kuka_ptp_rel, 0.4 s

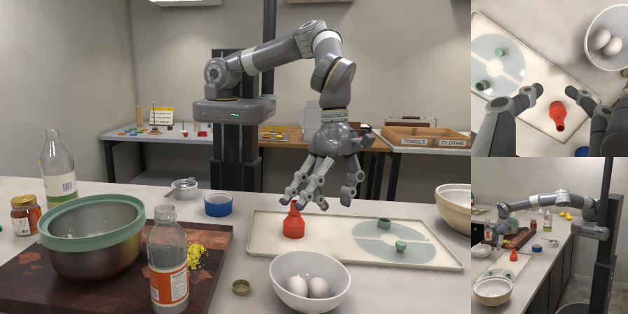R joints -81 71 -67 79 51 76 31, 560 492 146, 13 13 -98, 70 -71 0, 39, tips 0 -23 176, 30 127 155, 0 39 178, -30 124 158. Torso joints 931. Base. Camera 1283 506 445, -90 -33 -28, -35 94 0

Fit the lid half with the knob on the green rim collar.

PTP_REL {A1 -4.47, A2 5.44, A3 -0.69, A4 -6.47, A5 5.42, A6 -3.95, A7 10.08}
GRIP(38.9)
SET_ring({ring_x 0.0, ring_y 1.4, ring_z -0.5})
SET_torso({t1 -1.2})
